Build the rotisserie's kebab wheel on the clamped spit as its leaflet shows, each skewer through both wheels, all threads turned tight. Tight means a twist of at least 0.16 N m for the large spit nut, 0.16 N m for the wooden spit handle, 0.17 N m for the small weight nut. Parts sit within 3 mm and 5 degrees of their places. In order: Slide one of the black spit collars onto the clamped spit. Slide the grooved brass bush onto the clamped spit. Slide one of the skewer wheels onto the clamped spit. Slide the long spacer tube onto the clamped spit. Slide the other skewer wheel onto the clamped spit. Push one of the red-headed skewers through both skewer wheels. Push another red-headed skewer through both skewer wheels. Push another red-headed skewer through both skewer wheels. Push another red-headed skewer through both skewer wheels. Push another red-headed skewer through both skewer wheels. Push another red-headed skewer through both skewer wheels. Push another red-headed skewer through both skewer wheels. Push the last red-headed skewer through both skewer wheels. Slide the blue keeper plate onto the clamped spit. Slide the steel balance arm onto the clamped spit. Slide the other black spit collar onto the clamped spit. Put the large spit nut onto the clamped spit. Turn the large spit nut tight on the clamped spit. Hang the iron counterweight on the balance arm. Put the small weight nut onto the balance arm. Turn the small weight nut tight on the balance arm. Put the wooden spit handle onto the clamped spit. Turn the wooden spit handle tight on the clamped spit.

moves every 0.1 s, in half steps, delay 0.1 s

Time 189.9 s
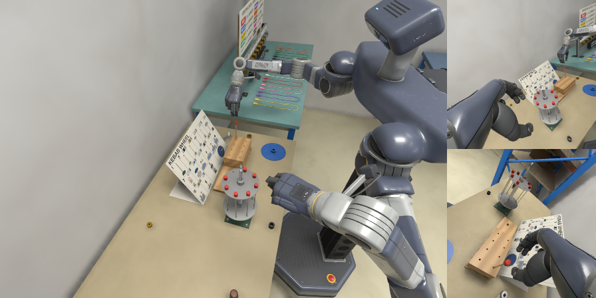C545 R511688507500600500467500406032t515524624i523570626m506570626r490540566l478539560e592641528 L534629336503591542575525439050t514486624i524421626m506420625r490460566l479461560e597650282

R501522498t500502500i500499500m500498500
R501544496t500501500
R499556494e495520493
R499556494
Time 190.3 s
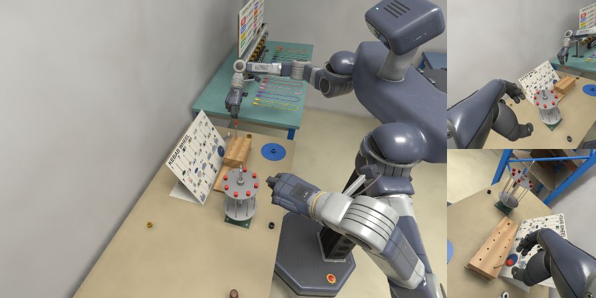C545 R511695507500600500467500406029t515525624i523569626m506569626r490540566l478539560e592645527 L534629336503591542575525439050t514486624i524421626m506420625r490460566l479461560e597650282

R501544498
R503530500
R503516500
hold
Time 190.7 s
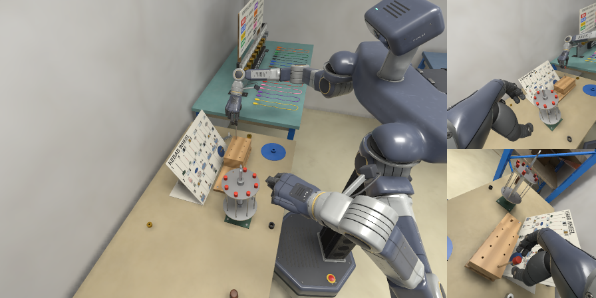C545 R511703506500600500467500406029t515525624i523569626m506568626r490540566l478539560e592648526 L534629336503591542575525439050t514486624i524421626m506420625r490460566l479461560e597650282

hold
hold
Rt500505500i500494500m500494500
hold
Rt500505500i500494500m500494500
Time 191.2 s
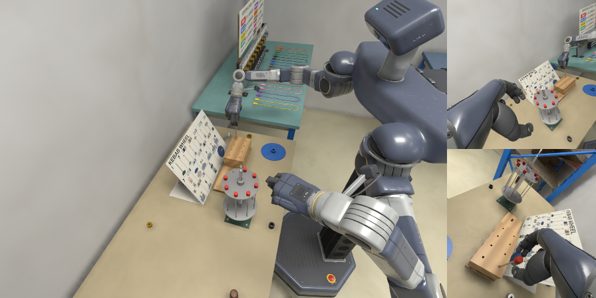C545 R511704506500600500467500406024t515527624i523566626m506565626r490540566l478539560e592648525 L534629336503591542575525439050t514486624i524421626m506420625r490460566l479461560e597650282

Rt500504500i500494500m500494500
Rt500504500i500494500m500494500
Rt499504500i500494500m500494500
Rt499505500i500494500m500494500
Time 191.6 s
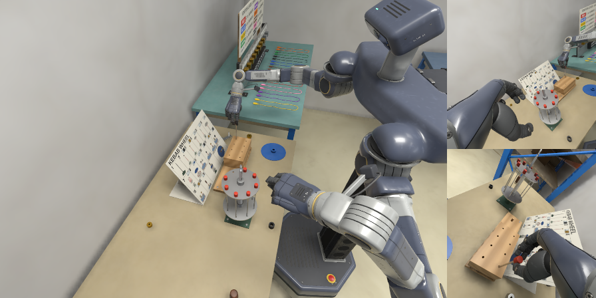C545 R511704506500600500467500406012t516532625i524559626m506558626r490540566l478539560e592648525 L534629336503591542575525439050t514486624i524421626m506420625r490460566l479461560e597650282

Rt500502499i500498499m500498499
Rt501508497i499497498m500496497r500500499l501500499
Rt502514495i499495497m499494496r500500497l501500497
Rt502517494i499493497m499493496
